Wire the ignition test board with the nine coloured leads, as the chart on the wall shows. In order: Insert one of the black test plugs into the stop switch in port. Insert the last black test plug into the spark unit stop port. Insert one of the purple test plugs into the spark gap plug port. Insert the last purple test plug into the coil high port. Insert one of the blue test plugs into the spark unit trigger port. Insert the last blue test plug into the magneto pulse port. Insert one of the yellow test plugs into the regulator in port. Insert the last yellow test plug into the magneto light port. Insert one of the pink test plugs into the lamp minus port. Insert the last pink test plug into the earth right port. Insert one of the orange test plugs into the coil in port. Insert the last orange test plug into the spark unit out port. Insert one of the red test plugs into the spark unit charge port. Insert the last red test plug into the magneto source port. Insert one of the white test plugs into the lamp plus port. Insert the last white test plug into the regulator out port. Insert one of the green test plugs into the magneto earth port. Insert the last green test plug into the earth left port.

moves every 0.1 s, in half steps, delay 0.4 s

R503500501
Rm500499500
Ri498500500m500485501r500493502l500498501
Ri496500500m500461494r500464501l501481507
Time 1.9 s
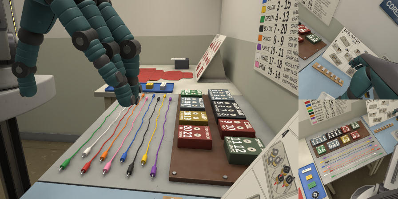C517 R483510305500600500598500482093t515490622i521603619m504605623r487605619l472601598e442468327

Ri495500500m501443477r501442485l504457503
Rm502450466r503440464l509440482
Rm502471471r504463462l509453467
Rm501490484r503485473l507476471
Rm501497494l502495487
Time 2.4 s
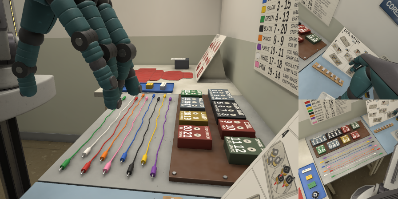C517 R483510306500600500598500482085t515490622i518603619m504577621r487582623l472590604e442468327

Rr500499494l502498494
R507508506494500501500t500504500i499497501l501499497
R516520517486500502500t500508500i499494502
R524534529478498506500t500510500i500491503
